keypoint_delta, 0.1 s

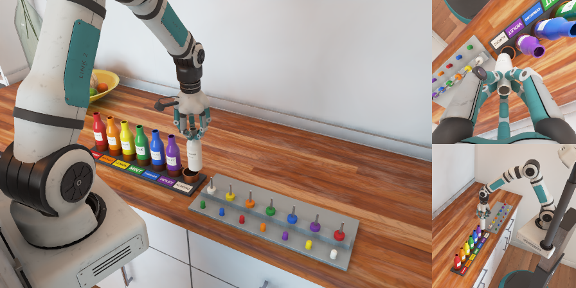R -76 578 900, 0 100 0, 47 0 88, 19, tips 0 -17 145, 16 -6 146, 11 14 145, -10 14 145, -16 -6 145. Base. Camera 774, -1 57 82, 100 1 0

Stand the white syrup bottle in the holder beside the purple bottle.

R485513507506499513492499487t500514492i479506486m486485488r514485488l521504486 B500500500
